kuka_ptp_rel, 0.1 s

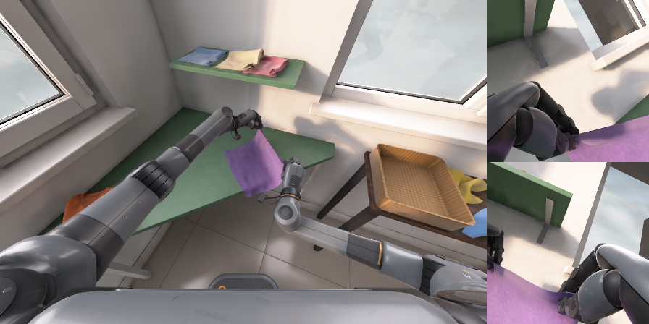R joints 12 49 -63 108 -66 -78 127, 532 -172 894, 85 -8 -52, 46 -35 82, 0, tips 15 39 124, 24 50 125, 6 52 125, -13 48 121. L joints 57 14 -36 48 100 -28 -50, 763 -76 898, 28 -57 -77, -57 55 -61, 0, tips 13 -43 123, 24 -53 125, 6 -54 126, -13 -47 121. Torso joints 647. Base. Head 0 50. Camera 127 -1 1397, 64 0 -77, 0 -100 0

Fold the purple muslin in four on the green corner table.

R: PTP_REL {A1 -0.23, A2 -1.89, A3 0.09, A4 0.38, A5 0.77, A6 -1.47, A7 -1.68}
L: PTP_REL {A1 -0.77, A2 1.44, A3 -0.80, A4 2.23, A5 -0.60, A6 -0.58, A7 1.16}
